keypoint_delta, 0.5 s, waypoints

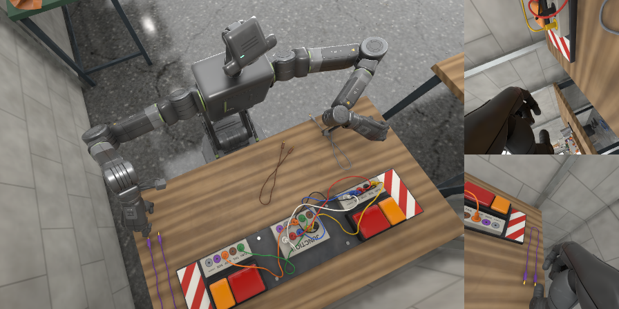R -303 739 16, 0 100 0, 1 0 -100, 15, tips 17 26 107, 17 68 108, 6 43 74, -10 40 66, -22 39 59. L 561 785 372, 82 33 47, -50 1 87, 15, tips 17 -25 106, 17 -68 108, 7 -43 74, -10 -40 66, -21 -39 60. Base. Camera 1781, -3 95 31, 100 4 0

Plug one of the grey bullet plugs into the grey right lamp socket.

R500500500500501504500501495t500499500i500500500m500500500r500500500l500500499 L474460570490586409463586410t500500500i500500500m500500500r500500499l500500500
